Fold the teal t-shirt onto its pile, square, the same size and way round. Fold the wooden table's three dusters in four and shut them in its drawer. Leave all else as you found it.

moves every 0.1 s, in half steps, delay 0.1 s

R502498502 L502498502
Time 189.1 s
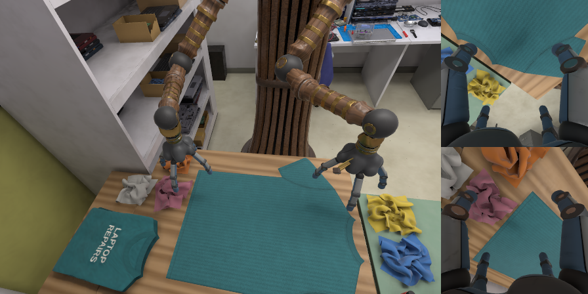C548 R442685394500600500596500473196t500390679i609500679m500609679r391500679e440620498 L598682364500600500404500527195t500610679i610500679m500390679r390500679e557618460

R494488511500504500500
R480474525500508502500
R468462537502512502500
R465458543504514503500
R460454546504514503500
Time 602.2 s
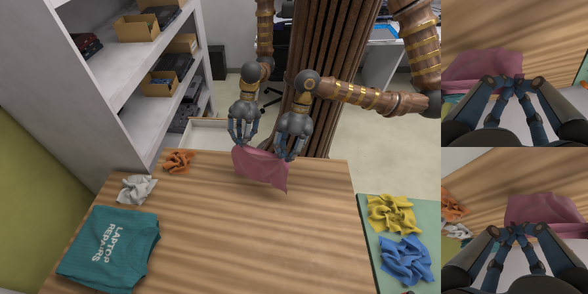C548 R502671413479591464525469408006t500493679i513502676m501518677r491503678e542651530 L546671388479591463594529516006t500510678i515499678m500485676r486497679e662625398

R497532495507500497500 L495532493507500495500
R488530484509500495500 L490530484509500495500
R482530473511500494500 L484528473511500496500
R477528464511500494500 L479528464511500496500
R476526460509500495500 L476526458509500495500
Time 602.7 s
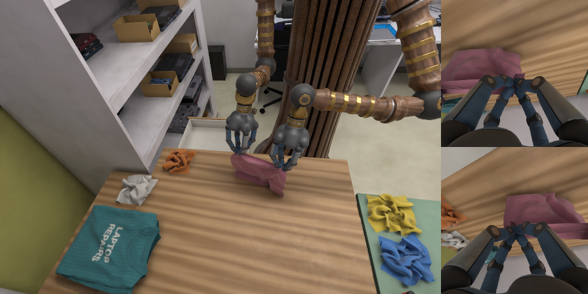C548 R500681408484595472524476406006t500493679i513502676m501518677r491503678e543649523 L543680383483594471596523518006t500510678i515499678m500485676r486497679e659627399

R474524457509500495500 L474524457509500495500
R476524460509500495500 L476524460509500495500
R477524464509500495500e500474435 L478524462509500495500
R481524467507500497500 L479524464507500495500
R481524469507500497500 L481524467507500495500
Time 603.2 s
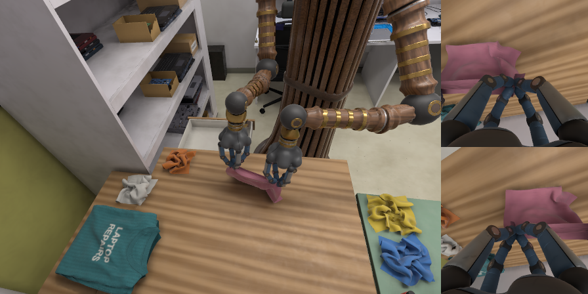C548 R493689396489598481523484404006t500493679i513502676m501518677r491503678e542643505 L537689371489597480597515520006t500510678i515499678m500485676r486497679e649627395

R480522471507500497500 L483522469507500497500
R482520471507500497500 L483522469507502497500
R482520471507500497500 L482520471507500497500
R482520473507500497500 L482518471507500497500
R484520475507502497500 L484518473505500497500
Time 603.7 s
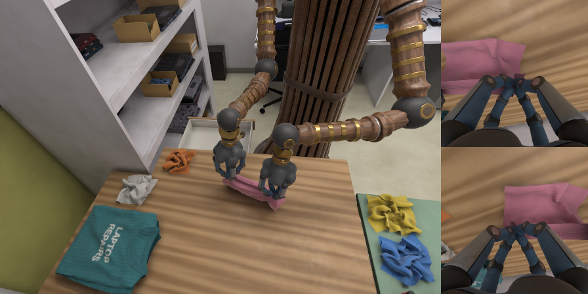C548 R488696387493599488523490403006t500493679i513502676m501518677r491503678e539636491 L531695362493599488597510521006t500510678i515499678m500485676r486497679e640626390

R486518475505500497500 L486518475505500497500
R485514477505500497500 L487516478504500499500
R487512480505500497500 L487514478504500499500
R488510484502500498500 L491512482504500499500
R493506493 L495504491
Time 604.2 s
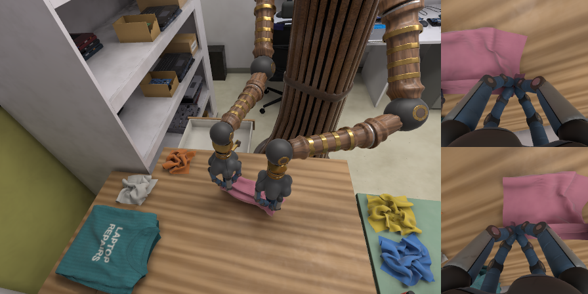C548 R484701380496600494522495403006t500493679i513502676m501518677r491503678e533627480 L527701355496600493598506521006t500510678i515499678m500485676r486497679e632624387

L498498500
L502496502498500500500
hold
R500498502500500500500
hold
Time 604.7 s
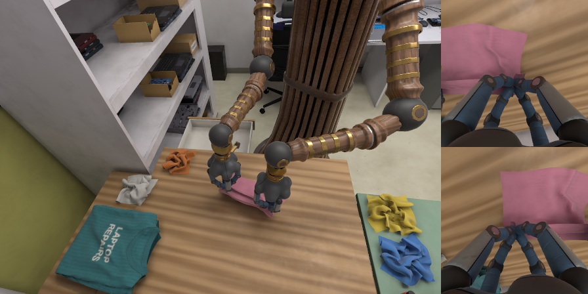C548 R483702380496600494522495403006t500493679i513502676m501518677r491503678e532625478 L527701354496600494598505521006t500510678i515499678m500485676r486497679e630623386

hold
R506500513502502500500 L504504511502502498500
R510504524502504498500 L507508519503504496500
R513508531502506498500 L508512524503506496500
R513512534505506497500 L510514526505508497500
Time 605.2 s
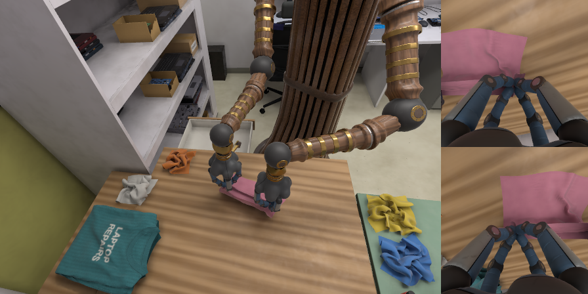C548 R485702382497600495520496402006t500493679i513502676m501518677r491503678e533627479 L528703356497600495598504519006t500510678i515499678m500485676r486497679e630624386

R515514533505506497500 L512516526505508497500
R515518533505508497500 L510518524505506497500
R515520533505508497500 L512522524505506497500e500500502
R515520531504506499500 L512524524
R516524529 L513522522502502498500
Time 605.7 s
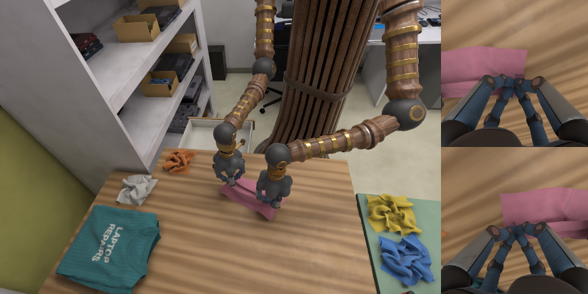C548 R489708391500600500513500401006t500493679i513502676m501518677r491503678e535631485 L531709363500600499599500513006t500510678i515499678m500485676r486497679e632625388

R514524525 L513522522
R515526523 L513522520
R513526520 L511522518
R511524520e507506505 L510520516
R508520515 L508518511
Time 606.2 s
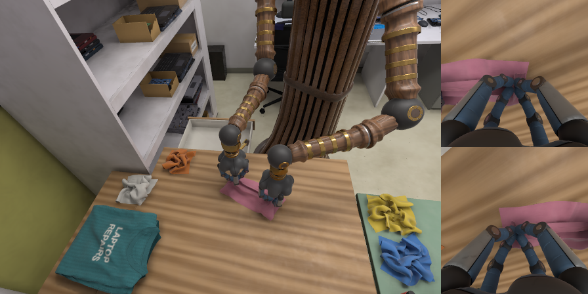C548 R493715397500600500513500401006t500493679i513502676m501518677r491503678e537635491 L534716368500600500599500512006t500510678i515499678m500485676r486497679e634628392

R505512509 L507510507
hold
hold
hold
R500502502 L500500502
R502504502 L500504502
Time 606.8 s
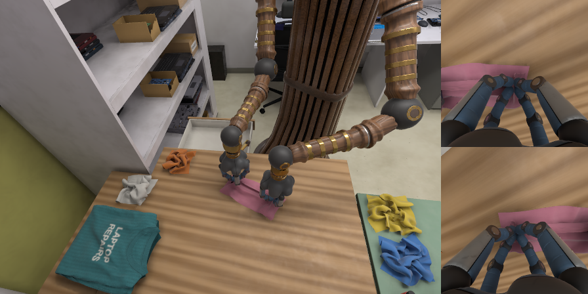C548 R494718398500600500513500401006t500493679i513502676m501518677r491503678e539636492 L535718369500600500599499512006t500510678i515499678m500485676r486497679e635629393

R501506504500500498500 L501506504498502502500
R501508504 L501508504
R499508504 L501506504
R499506504 L502506502
hold
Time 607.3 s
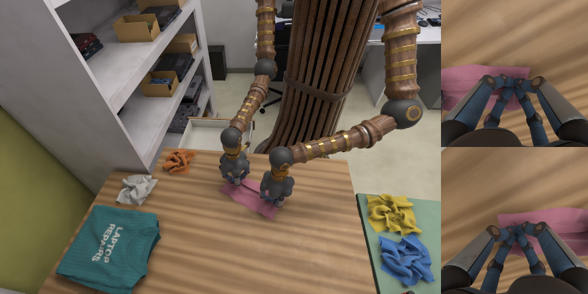C548 R494720398501600501513501401006t500493679i513502676m501518677r491503678e538636492 L535720369500600500599500511006t500510678i515499678m500485676r486497679e635630394

hold
hold
R501500504498502502500m499482490r520497487 L501498504m499514492r524503486
R501500506t500505495i492498494m499490494r510497492 L503498505500498500500t500495495i489501492m499507495r514503491
R501498508t500485501i509498500m499505499r490497499 L505498505t500511499i506501498m500492500r494503497
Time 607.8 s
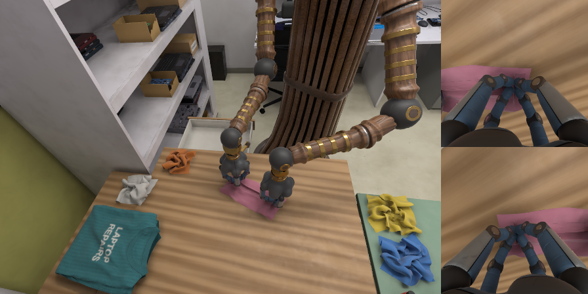C548 R494721398500600500512500401006t500493679i513502676m501518677r491503678e538636492 L535721369500600500599500511006t500510678i515499678m500485676r486497679e635630394

R499498508t500477500i520499502m499516501r476497501 Lt500523501i519501501m500482503r481503500
R499500506t500479501i524500504m499519503r474498502 L503498505t500524502i521500502m499480504r478502501
R499498506t500485500i519500503m500513503r482500502 L503498505t500515501i516500502r483500502
R501498506i507500501r493500501 L503498505t500504500i506500501m500494501r493500501
R501498506i501500501 L503498505
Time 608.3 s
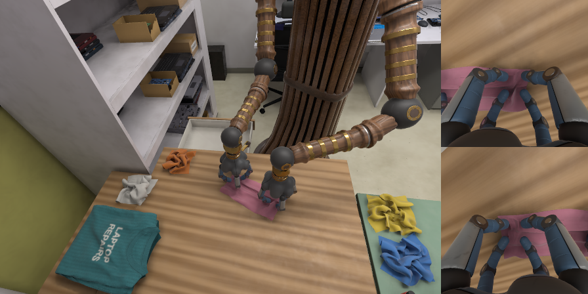C548 R494721399500600500512500401046t500469679i534500678m500534678r467500678e538637494 L536721369500600500599500512049t500535679i534500678m500466678r467500678e636630395

R501498506 L503498505
R501498506 L504498503
R501498506i499500500 L506498503
R499498506
R499498506 L504498503
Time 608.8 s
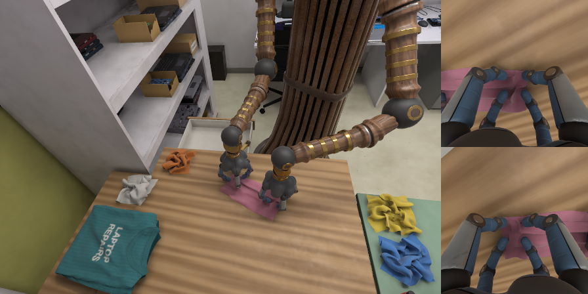C548 R494721400500600500512500401050t500465679i535500679m500534679r465500679e539638495 L537720370500600500599500512051t500535679i535500679m500465679r465500679e637630395

R499498506 L503498505
R501498506 L503498505
R501498506 L504498503
R501498506 L506498503
R501500506
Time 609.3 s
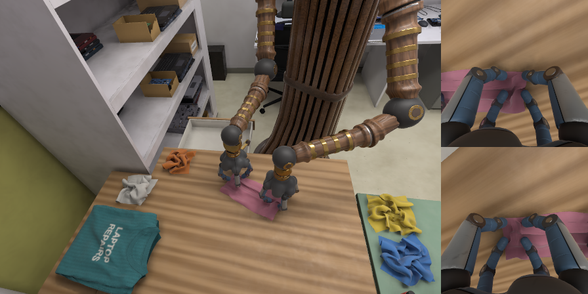C548 R494721401500600500512500401050t500465679i535500679m500534679r465500679e539638496 L538721370500600500599500512051t500535679i535500679m500465679r465500679e638630396

R499500506 L501498504
R499498504
hold
hold
R501486504 L502478502
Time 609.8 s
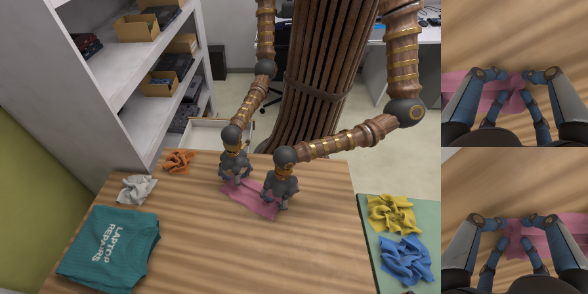C548 R494721402500600500512500401050t500465679i535500679m500534679r465500679e539639496 L539721370500600500599500512051t500535679i535500679m500465679r465500679e638630396

R501474504 L502460502
R500466502 L500450502e503484480
R500464502 L502446502
R500462502 L506442503
R500464502 L513442506
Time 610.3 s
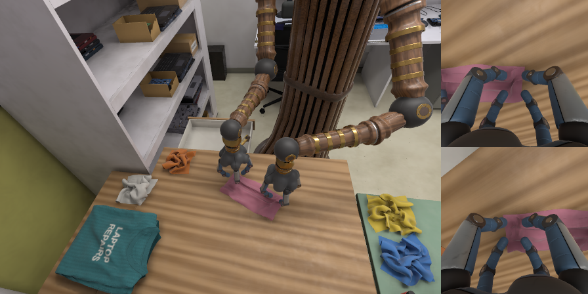C548 R494713402500600499512499401050t500465679i535500679m500534679r465500679e539639497 L539709370500600500599500512051t500535679i535500679m500465679r465500679e641628393

R492466499 L523442506500500498500
R484466497 L531446507
R478470497 L537450510m500501500
R474474498 L541454511
R472478498 L541460511
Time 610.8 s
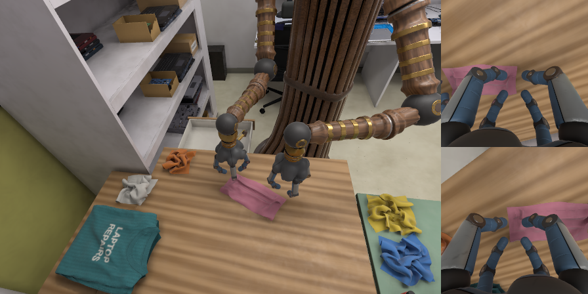C548 R490705401500600500512500401050t500465679i535500679m500534679r465500679e538638495 L547694372500600499599500512050t500535679i535500679m500465679r465500679e648625392

R474480496500498500500 L535468510
L521482507
R496496501
hold
hold
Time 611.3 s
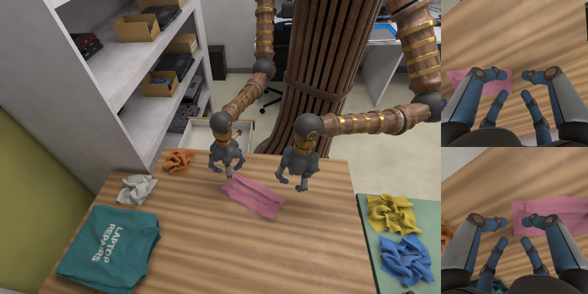C548 R486701400500600500513500401050t500465679i535500679m500534679r465500679e536636492 L553689373500600500599500512050t500535679i535500679m500466679r465500679e655624393

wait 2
R500496500
R501492494498500500500
R500488488
R501486484496500501500e487494492
R501484482e481496495
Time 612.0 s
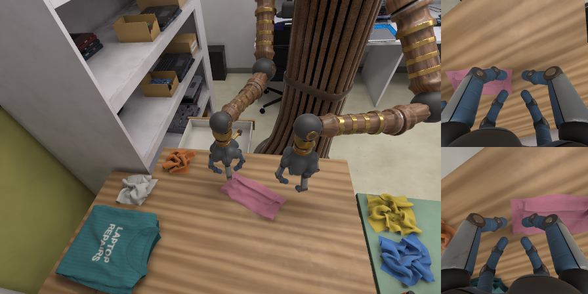C548 R486700398500600499513499401050t500465679i535500679m500534679r465500679e536635490 L553689373500600500599500512050t500535679i535500679m500466679r465500679e655624393

R501482482496498501500e479494495
R502478478494498501500e477492492
R503480478494498499500e475492494
R503482478494498499500e473492494
R503482478494498501500e471492493
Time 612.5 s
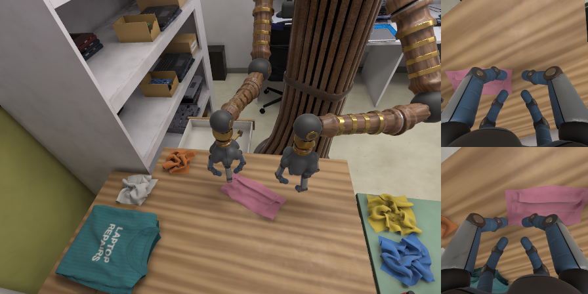C548 R486695391499600495514495401050t500465679i535500679m500534679r465500679e530634490 L553689373500600500599500512050t500535679i535500679m500466679r465500679e655624393

R503484480e470492495
R505486485496498499500e468492497
R504488486496498499500e466492499
R504492490e466492499
R505496495498498500500e465492501
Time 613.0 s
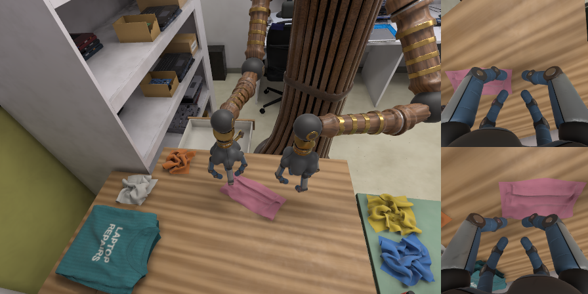C548 R487692385498600491516492402050t500465679i535500679m500534679r465500679e522633490 L553689373500600500599500512050t500535679i535500679m500466679r465500679e655624393

R506500499e465492502
R505504505500498498500e465494502
R505510509502498498500e467494505
R504512513502500498500e467494505
R503514517504500499500e469494505
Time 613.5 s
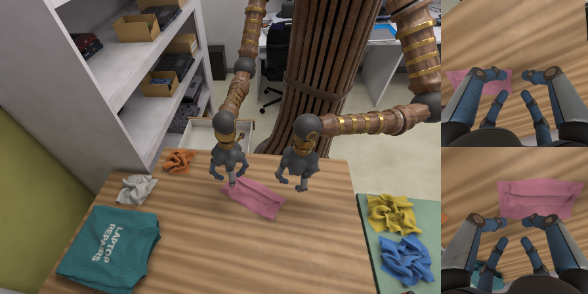C548 R489693385498600492518492402050t500465679i535500679m500534679r465500679e514632492 L553689373500600500599500512050t500535679i535500679m500466679r465500679e655624393

R503516519504500499500e471494505
R503518519504500499500e473494506
R503518521504500499500e475492506
R502516523505500497500e479494507
R501514520e481494505
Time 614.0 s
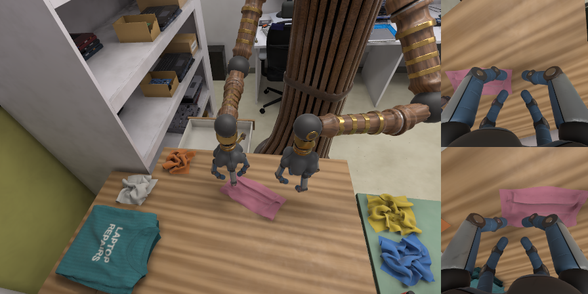C548 R490698389499600496517497402050t500465679i535500679m500534679r465500679e506631496 L553689373500600500599500512050t500535679i535500679m500466679r465500679e655624393

R501514518504500499500e483496503
R501512516e486494500
R500508514e490496498
R498504510502500498500e492494497
R501502506
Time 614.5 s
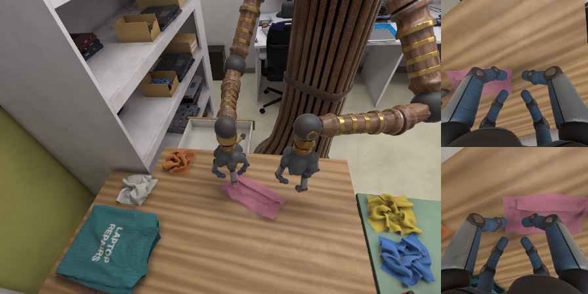C548 R490702393500600499517499401050t500465679i535500679m500534679r465500679e503631498 L553689373500600500599500512050t500535679i535500679m500466679r465500679e655624393

hold
hold
R501512504t500501500i499500500
R501528504t500504499i493500498m500494498r505500498
R501538504t500501500i497500500m500498500r501500500
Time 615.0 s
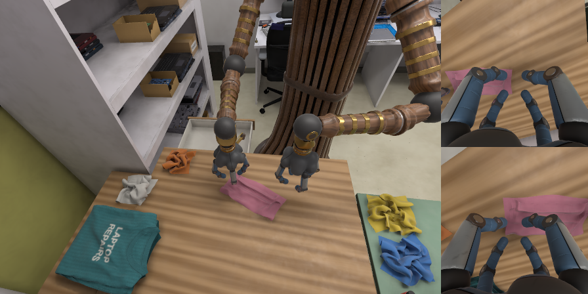C548 R490704394500600500517500401050t500465679i535500679m500534679r465500679e502631498 L553689373500600500599500512050t500535679i535500679m500466679r465500679e655624393

R500542502498500502500t500502499i496500498m500496499r504500499
R499544504t500507497i489500495m500489496r511500496
R499542504t500499500i499500500m500500501r499500500
R499536504t500503499i494500498m500494498r505500498
R502530502t500497502i507500503m500506502r495500503
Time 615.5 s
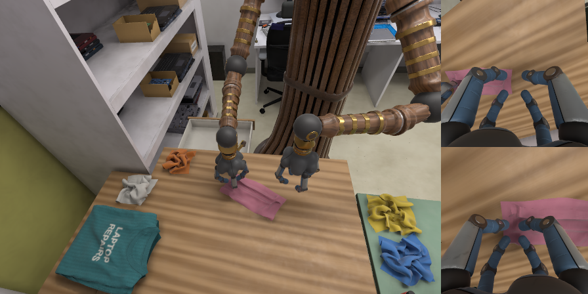C548 R490716394500600500517500401036t500471676i525500676m500526676r473500676e504632497 L553689373500600500599500512050t500535679i535500679m500466679r465500679e655624393

R502518502t500501500i499500500m500498499r502500500
Rt500506498i492500497m500490496r509500497
Rt500499501i504500501m500504501r497500501
Ri507500503m500507503
hold
